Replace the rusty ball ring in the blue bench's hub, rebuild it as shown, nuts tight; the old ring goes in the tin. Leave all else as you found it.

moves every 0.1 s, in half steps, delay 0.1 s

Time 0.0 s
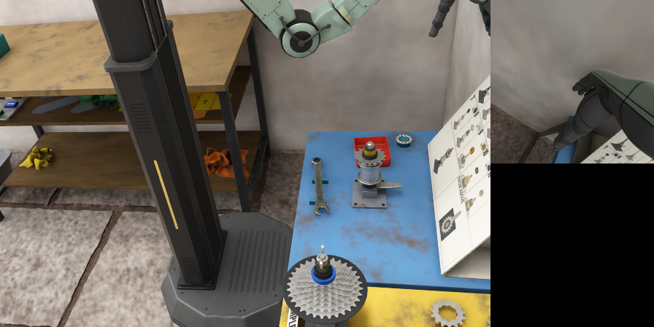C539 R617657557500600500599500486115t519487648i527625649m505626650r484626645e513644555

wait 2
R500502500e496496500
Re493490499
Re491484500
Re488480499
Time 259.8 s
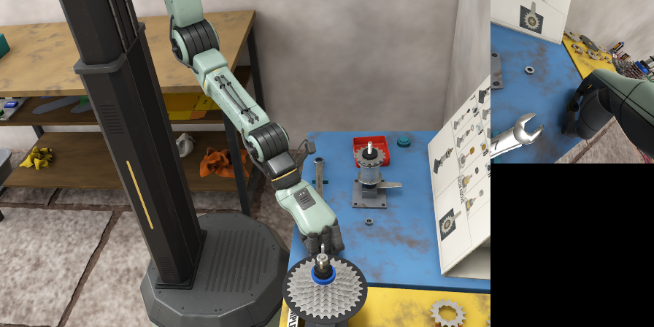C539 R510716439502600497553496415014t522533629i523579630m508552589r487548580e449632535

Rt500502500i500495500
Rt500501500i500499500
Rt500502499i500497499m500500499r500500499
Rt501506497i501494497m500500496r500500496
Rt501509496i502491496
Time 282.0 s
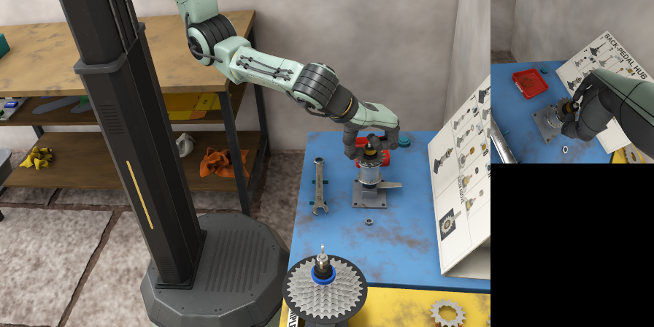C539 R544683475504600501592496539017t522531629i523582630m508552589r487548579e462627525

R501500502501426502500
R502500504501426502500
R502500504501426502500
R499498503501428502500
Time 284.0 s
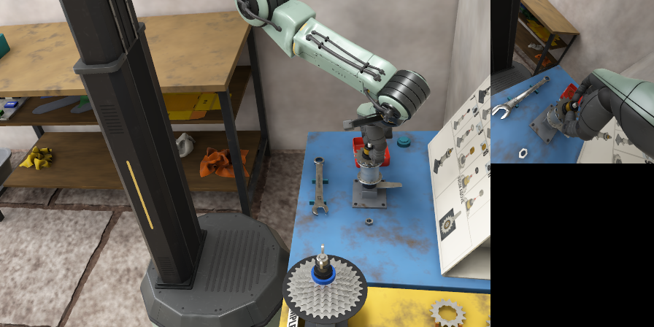C539 R544683476500600504495496600013t522532629i524576631m508552589r487548579e495595500

R499500498500546500500t501510496i501493496m500500496r500500496
R499502498500558500500t501510496i501491496
R499500498500566500500t501511496i501490496m500500496r500500497
R497500499499570498500m500500496r500500497
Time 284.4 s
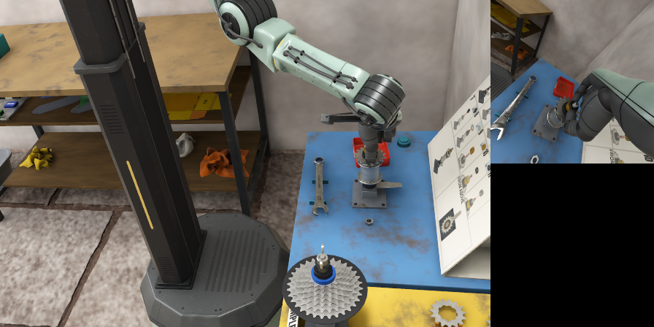C539 R544683476501600504533496594010t522535628i524575630m508552585r487548576e485607504

R497500499499572498500i502490496m500500496r500500497
R497502499499574498500t502510496m500500496r500501497
R497502499500574500500m500500496r500501497
R498502501500574500500
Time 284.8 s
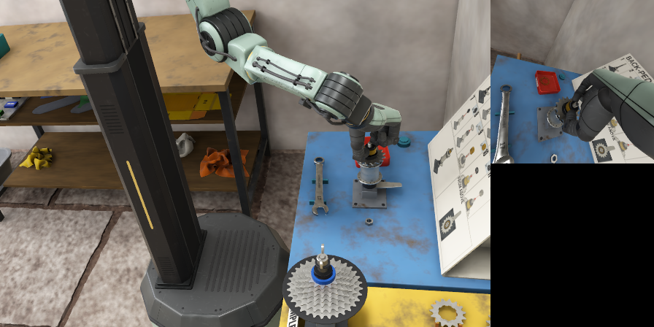C539 R544683475503600502578496563009t521536628i524576630m508552580r487549572e470620516

R498502501499572498500m500501497r500501497
R498502501499572498500
R498502501498574501500
R498502501498570501500m500501499r500501498
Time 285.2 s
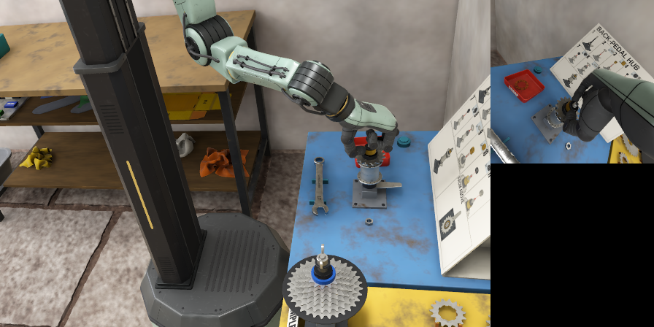C539 R544683475504600501600496505010t522536628i524576630m508553577r487550569e457630534

R498502501499566498500
R498502501497562499500
R499500503498558501500
R499500503498554501500
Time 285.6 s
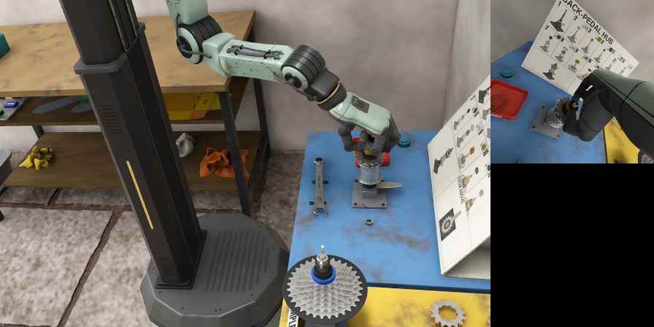C539 R543683475504600499591496459010t522536628i524576630m508554576r487551567e451633544

R499502503498552501500
R499502503498552501500
R499502503500552500500
R499502503500554500500
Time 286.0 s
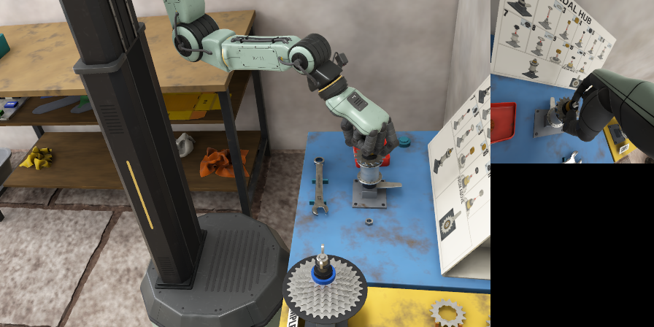C539 R543683475503600498571496430010t522536628i524576630m508554576r487551567e449633547

R499502503499554503500
R501502502499556503500
R501502502499558503500
R501502502499560503500
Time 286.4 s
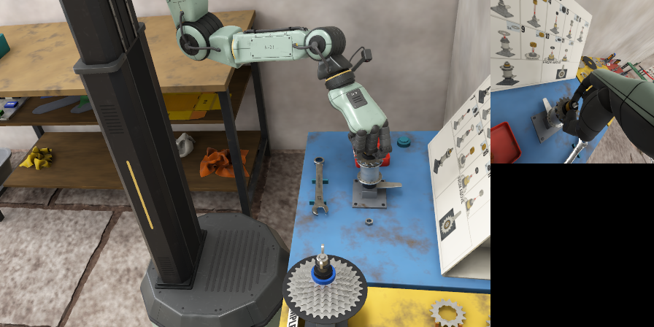C539 R543683475502600497536496407010t522536628i524576630m508554576r487551567e452633548

R501502502499566503500
R501502502500570500500
R501502502501572502500
R501502502501574502500
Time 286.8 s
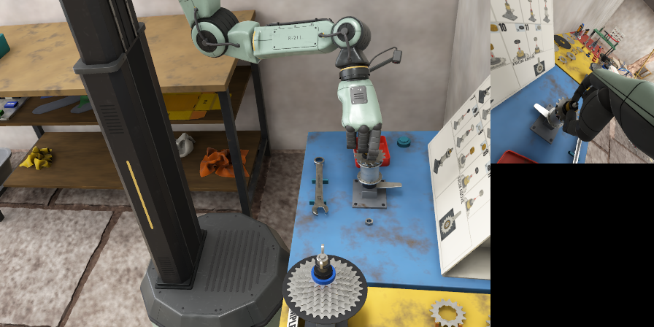C539 R542683476501600496486496401010t522536628i524576630m508554576r487551567e462631545

R501502502501574502500
R501502502502574504500
R503500501502574504500
R503500501501572502500
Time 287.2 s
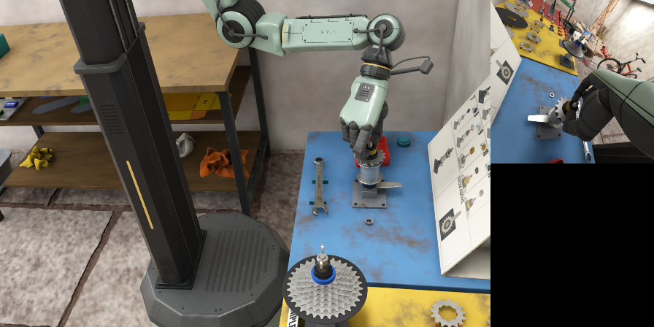C539 R542683476498600497430496429010t522536628i524576630m508554576r487551567e483622537

R503500501501562502500t502509496r500501500
R501500502503552501500
R500500500503538501500
R500500500501522502500
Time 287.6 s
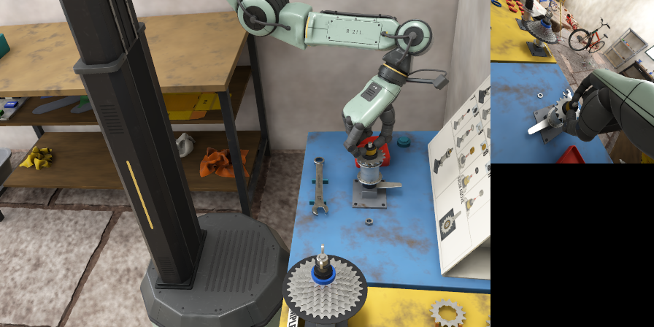C539 R543683477497600498409496460010t523536628i524576630m508554576r487552567e493615531

R500500500501510502500
hold
hold
Rt501507498i501492497
R499500498500496500500t500502499i500497499
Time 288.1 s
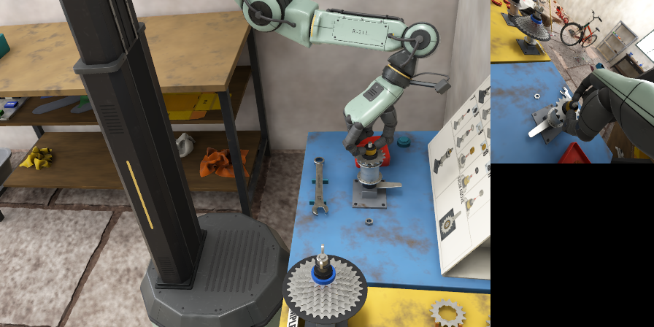C539 R543683477496600498406496466010t523536628i524576630m508554576r487552567e496612529

R499500498500488500500t500499500i500501500
R499500498500482500500
R497502499500472500500t500499500i500501500
R497502499500458500500t500499500
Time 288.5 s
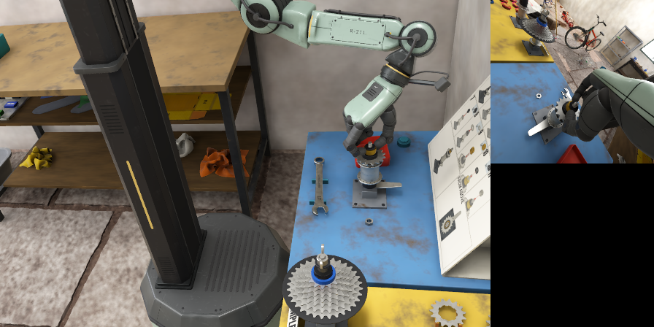C539 R543683476496600498410496456012t523534629i524577631m508554576r487552567e493615531

R498500501500442500500t500497500i500503500
R498500501499432498500t500496500i500504499
R497502499499426498500
R499500498499424498500t499499500i499502500m500499505r500498504
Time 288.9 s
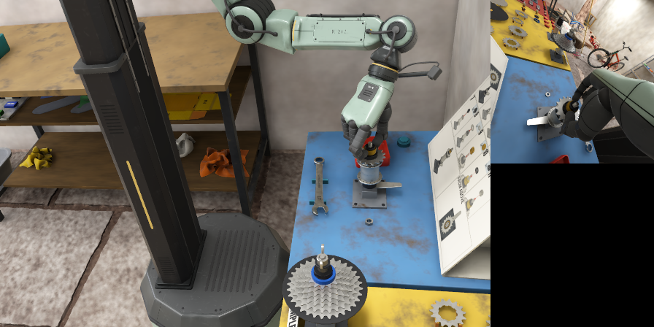C539 R543683476497600497433496426016t523531629i524580630m508554576r487552567e482622537

R501500497499426498500t499501500m500500507r500497507
R501500497500426500500m500500507r500497509
R499500498499426498500m500500507r500498508
R499500498499426498500m500499506
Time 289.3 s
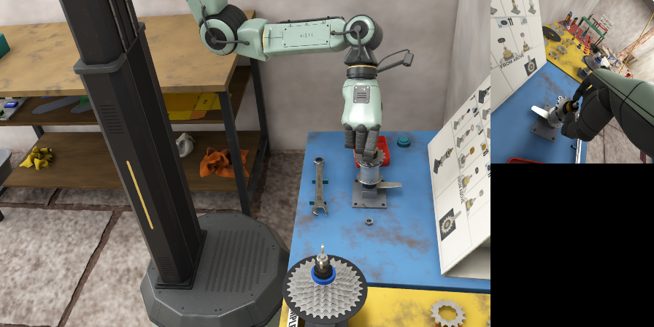C539 R542683475499600497491497400018t522531629i523582630m508554583r487549575e462631545

R499500498499430498500m500499505r500500503
R502500499499434498500
R504500498499440498500
R504500498501444497500r500500501
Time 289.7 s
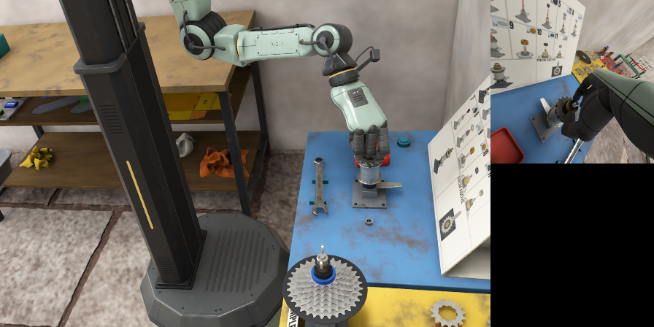C539 R542683475500600496542497409017t522531629i523582630m508552589r487548579e452633548

R502500499501446497500
R502500499499448498500
R502500499499448498500
R502500499502448499500
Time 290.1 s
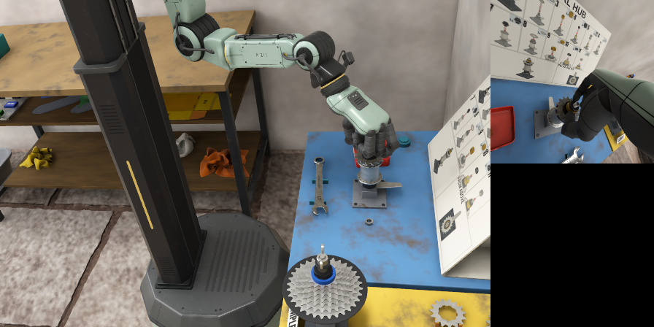C539 R543683475502600497574496433017t522531629i523582630m508552589r487548580e449633547

R502500499502446499500
R502500499500446500500
R502500499500444500500
R502498499502440499500
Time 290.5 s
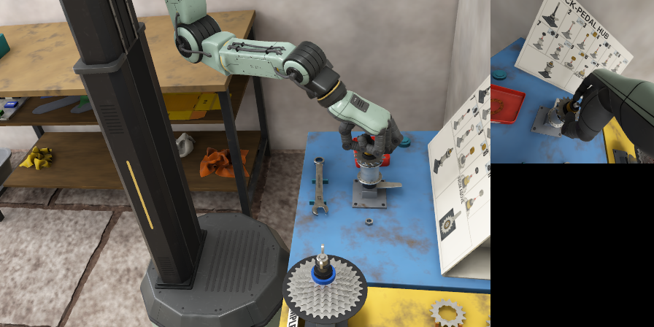C539 R544684475503600498595496469017t522531629i523582630m508552589r487548580e452632541

R500500500502436499500
R502500499500432500500
R502500499501428502500
R503500501501426502500
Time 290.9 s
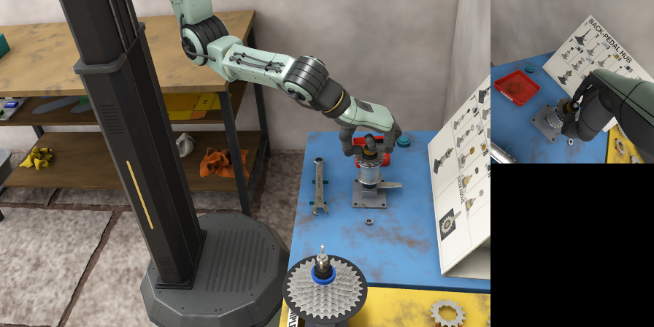C539 R544683475505600500599496512017t522531629i523582630m508552589r487548580e457630533

R503500501501426502500
R501500502501426502500
R501500502501426502500
R502500504501424502500
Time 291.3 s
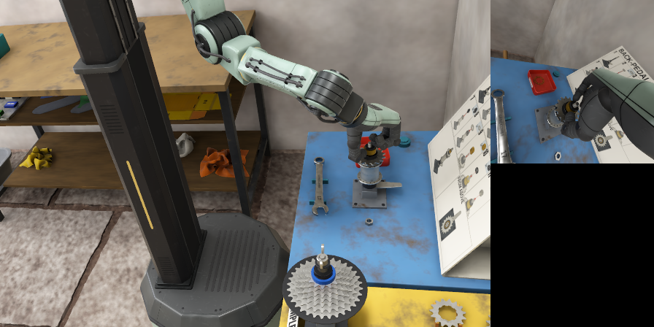C539 R544683475504600502578496563017t522531629i523582630m508552589r487548580e468622518

R502500504501426502500
R501500502501430502500
R499498503499434503500
R499498503499440503500
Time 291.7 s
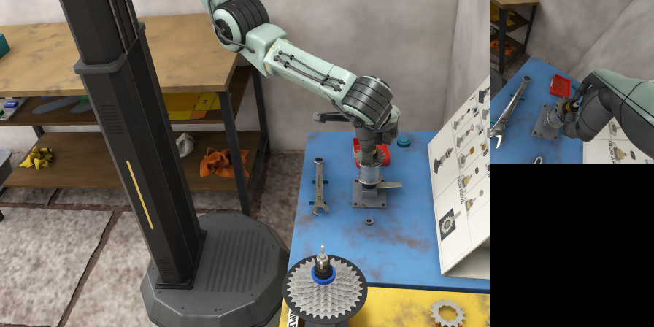C539 R545684476503600504532495594017t522531629i523582630m508552589r487548580e482609506

R499498503499446503500
R501498502499460503500
R501500502500474500500
R500500500500486500500
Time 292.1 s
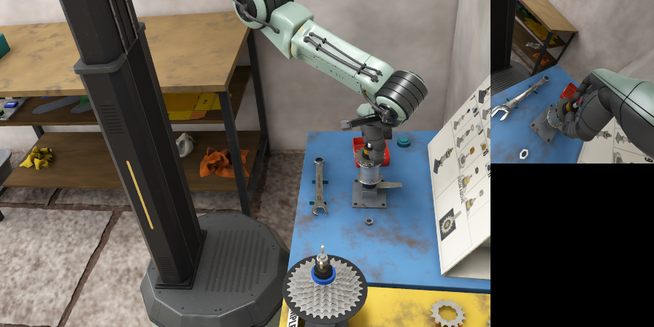C539 R544683476500600504493496600017t522531629i523582630m508552589r487548580e495595500

hold
hold
R498500501
hold
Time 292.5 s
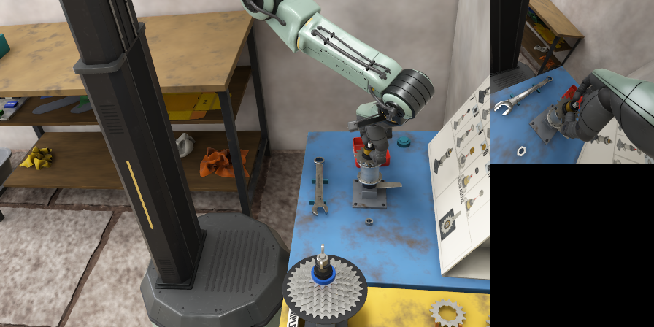C539 R544683476500600504487496599017t522531629i523582630m508552589r487548580e497592499

hold
hold
Rt500504500i500496500
R500500500500504500500t500505500i501495500
R500500500500508500500
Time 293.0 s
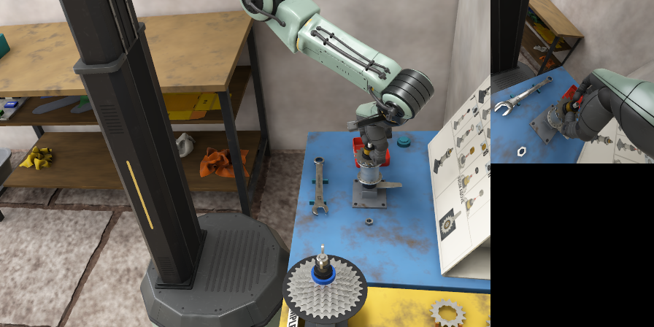C539 R544683476500600504487496599015t522533629i523580630m508552589r487548580e497593499

R500500500500514500500t500498500i501495500
R500500500500522500500t500501499i500497499
R500500500500534500500t501510495i501490495m500500497r500500497
R499500498500546500500t503519492i503484491m500500496r500500496
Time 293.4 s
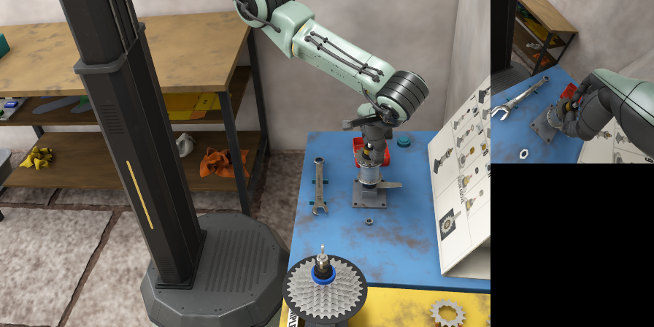C539 R544683476500600504498496600013t522532629i524576631m508552589r487548580e494597500

R499500498500556500500t503521491i504482491
R499500498499562498500t503522491i504481491m500500496r500500496
R497500499499568498500i503480490m500500496
R496500500500572500500t504521490m500500496r500500497
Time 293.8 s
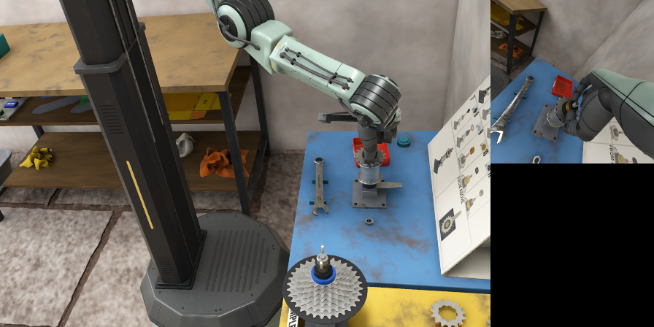C539 R545683476501600503538496593009t521535628i527575630m508553585r487548576e481610507

R496502500500574500500m500500496r500501497
R496502500499574498500
R495502503499572498500t506521489m500500496r500501497
R495502503500572500500
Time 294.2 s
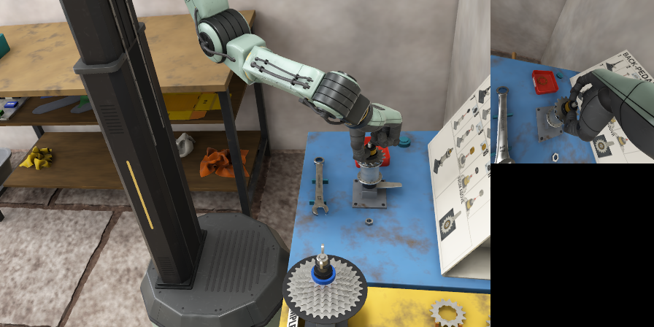C539 R545683475503600502581496558009t520536629i531574631m508553580r487549572e468623519

R497502504500574500500i497480488m500501497r500501497
R497502504500574500500
R496502504497570499500
R498502505497566499500t507521489r500502499
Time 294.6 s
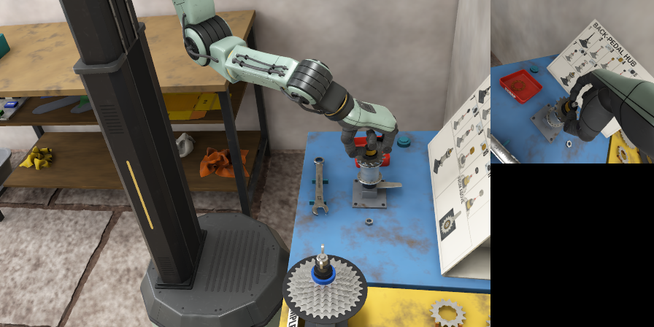C539 R544683474504600501600496506009t521536629i531574631m508553576r487550568e457630533

R498502505498562501500
R498502505500558500500
R498502505500554500500
R501502506498552501500
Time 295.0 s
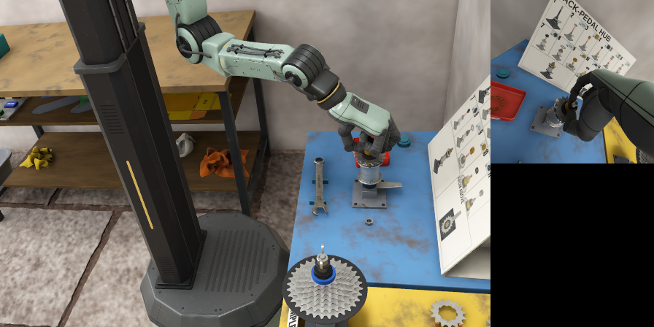C539 R543683474504600499591496460009t522536629i530574631m508554576r487552567e451633544

R501502506499552503500
R501502506498552501500t507521489
R503502505498552501500
R503502505500554500500
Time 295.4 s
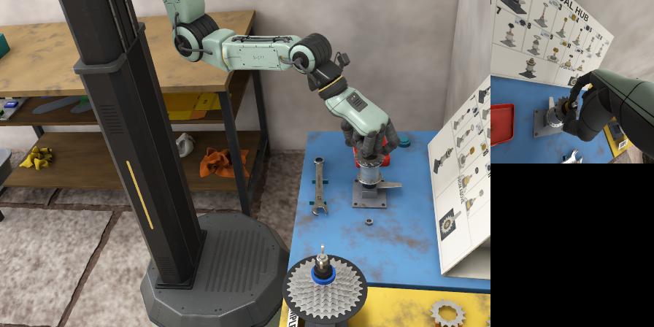C539 R542683474503600497568496427009t522536629i530575631m508554576r487552567e449634548

R503502505501556502500
R504502504499558503500
R504502504499560503500t508521489
R504502504501564502500
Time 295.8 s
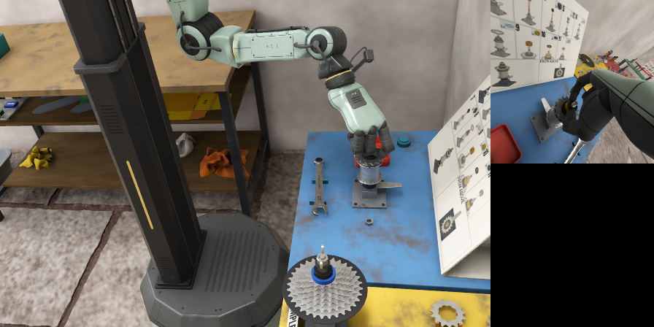C539 R542683475502600496532496405009t522536629i530575631m508554576r487552567e453633548

R504502504501570502500
R506502504499572503500
R508502503499572503500
R508502503501574502500
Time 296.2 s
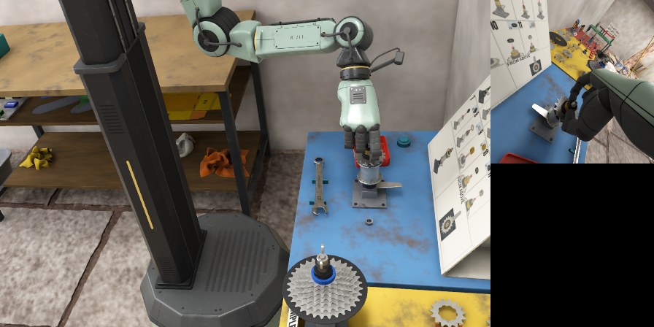C539 R542683476500600496480496402009t524536629i530575631m508554576r487552567e465630544

R507502501501574502500
R507502501502572504500
R506502499503572501500
R506500499503564501500t508522489i498479487
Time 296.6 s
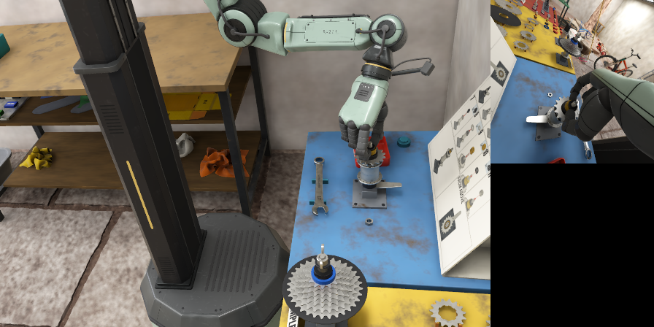C539 R542683477498600496431496428009t524536629i530575631m508554576r487552567e482622537

R505500497501554502500
R504500498503540501500i499480488
R503500496503524501500t504522490i504482491
R502500495501512502500
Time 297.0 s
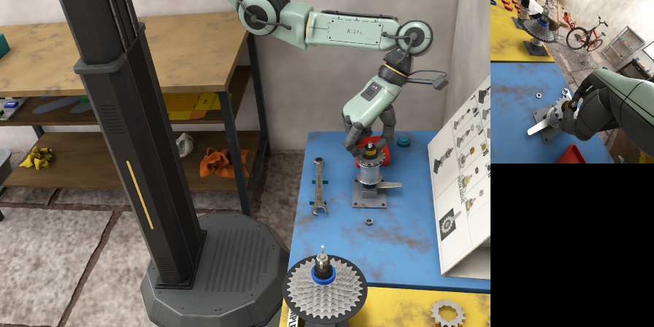C539 R542683477497600498407496463010t529535629i527575631m508554576r487552567e495613529

Ri499479488
hold
Ri501480489
hold
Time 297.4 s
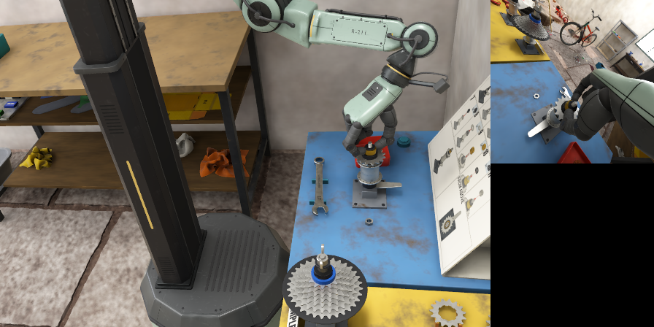C539 R542683477496600498406496467010t528535629i525575631m508554576r487552567e496612529

Rt502513495i501489495
R502502495501496502500t500501500i500499500
R502502495501492502500t499499500i500501500
R502500495500486500500
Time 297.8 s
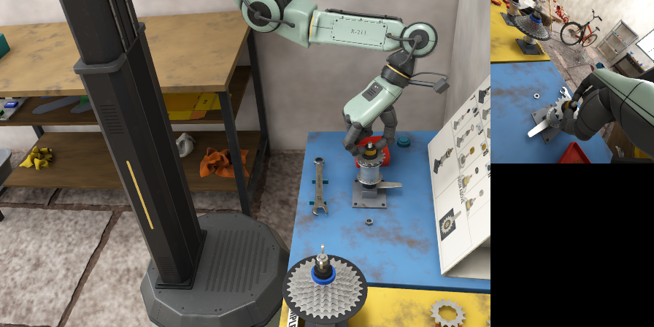C539 R542683477496600498406496465011t528534629i524576631m508554576r487552567e495612529

R501500497500478500500t500499500i501500500
R499502498500466500500t500499500i500501500
R499500498500450500500t501495501i500504499
R498500501501436502500t501494501i500505499
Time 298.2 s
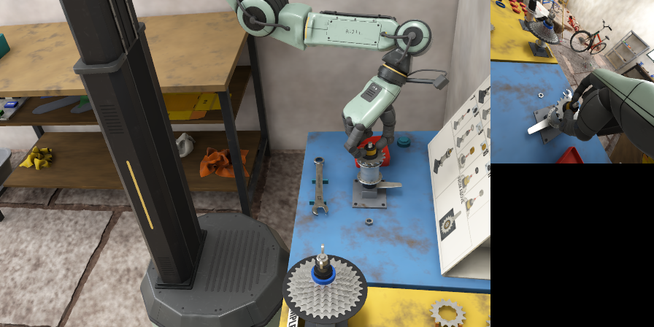C539 R543684476497600498416496446014t528533629i525577631m508554576r487552567e488618534

R497500499500428500500t500496500i500503500m500500501r500500501
R499500498499426498500t497501499i499502500m500499506r500498505
R499500498497426499500t496503499m500500507r500499506
R499502498497426499500t496503499i499500500m500500507r500499506
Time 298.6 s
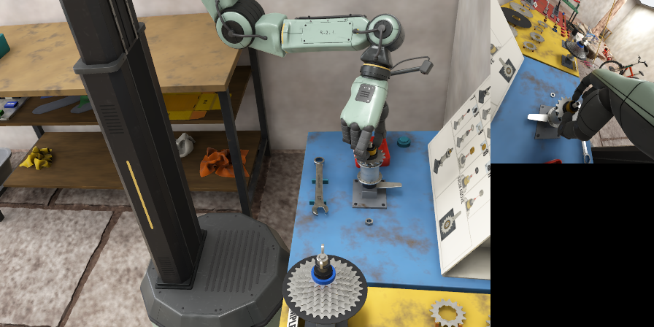C539 R542683476498600497450497414020t527528630i524581631m508553578r487552569e476626540

R499502498500426500500i499500500m500500507r500499506
R499500498500426500500t498500500m500499506r500498505
R501500497499428498500t499500500r500498505
R501500497499434498500t499500500m500500502
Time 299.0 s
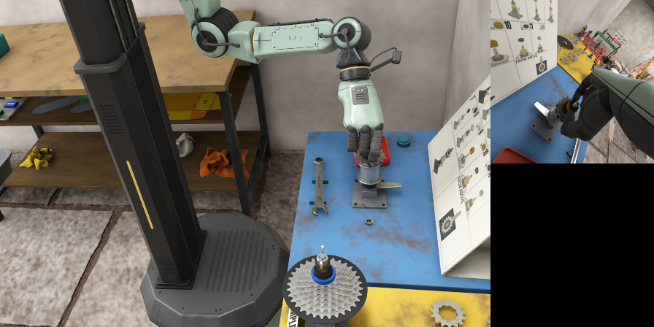C539 R542683476499600497504497400017t523531629i523582630m508553587r487550577e460631545

R501500497499438498500
R501502497501442497500
R501502497501446497500
R502500499501448497500
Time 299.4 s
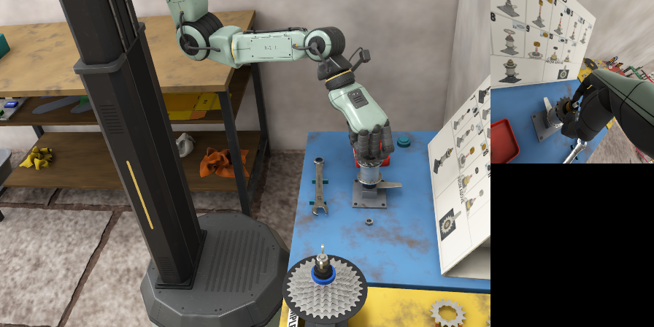C539 R543684475501600497554496416017t523531629i523582630m508553589r487548580e450633548

R502500499501448497500
R502500499500448500500
R501500497500446500500
R501500497500446500500
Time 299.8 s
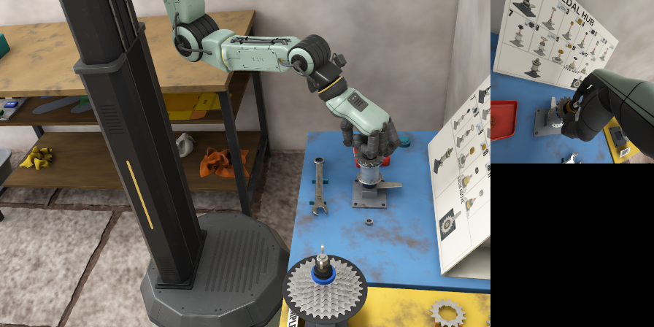C539 R543684475503600497580496440017t523531629i523582630m508553589r487548580e449633547

R502500499502446499500
R502500499502442499500
R502500499500438500500
R502500499500434500500
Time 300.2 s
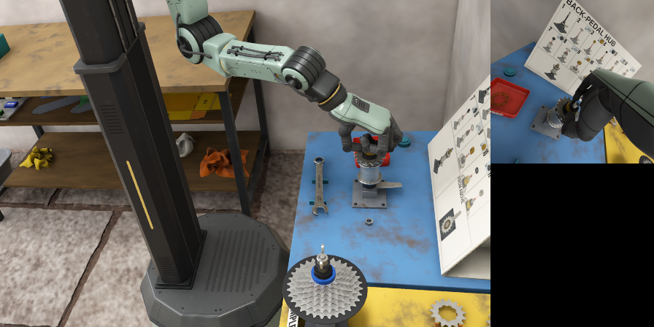C539 R544683475504600499598496479017t523531629i523582630m508553589r487548580e453632540

R503502501501430502500
R503500501501428502500
R502500499501426502500
R501500502501426502500
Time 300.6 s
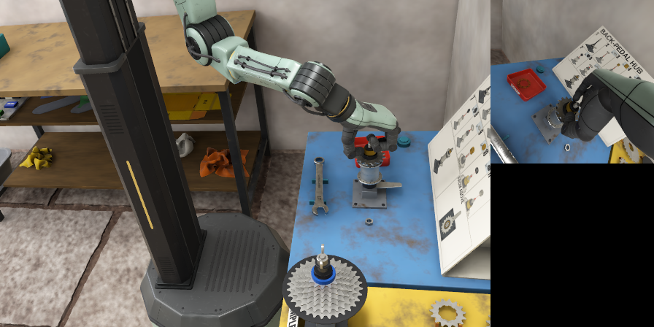C539 R544684475504600500595496531017t522531629i523582630m508553589r487548580e461628528

R501500502503426501500
R501500502501426502500
R502498504501426502500
R502498504501426502500
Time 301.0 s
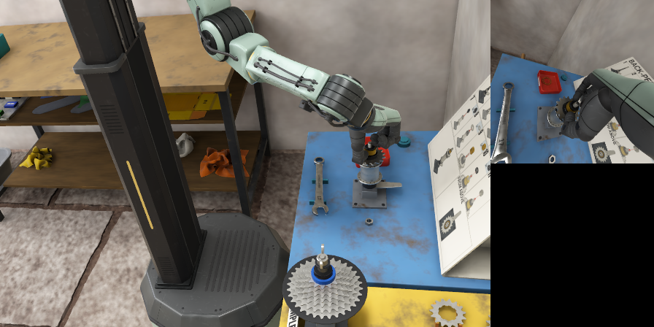C539 R544684475504600503564496577017t522531629i523582630m508553589r487548580e473618513

R501500502499430503500
R499500503499436503500
R499498503501444502500
R499498503501452502500
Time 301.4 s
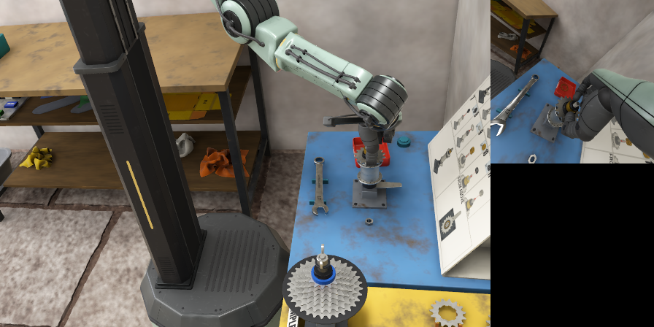C539 R544684476501600504510496599017t522531629i523582630m508553589r487548580e491600501

R501498502498464501500
R500498500498478501500
hold
R500498500500498500500
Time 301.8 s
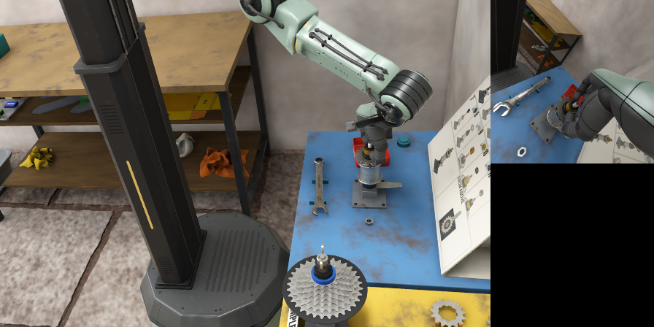C539 R544684476500600504487496599017t522531629i523582630m508553589r487548580e497592498

hold
hold
Rt500502500i500498500
Rt500505500i501495500
R500500500500504500500
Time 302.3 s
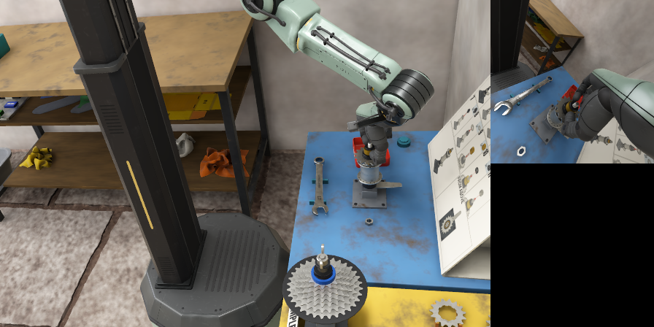C539 R544683476500600504487496599014t523533629i523580630m508553589r487548580e497592498

R500500500500508500500t500502500i501495500
R498500501500514500500t499498500i500495500
R498500501500522500500t501505497i501493497m500500499r500500498
R500502500500534500500t502514494i502487493m500500496r500500496
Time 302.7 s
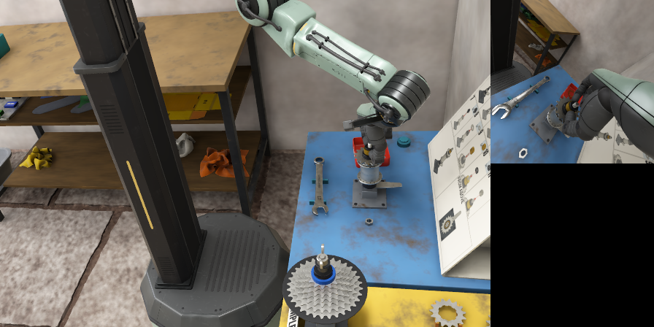C539 R544683476500600504495496600012t522533629i524576631m508553589r487548580e495595500

R501500497500546500500t503522490i504483489
R499500498500556500500i504483491m500500496r500500496
R499500498500564500500t503522490i504480490m500500496r500500497
R497500499500570500500m500500496r500500497
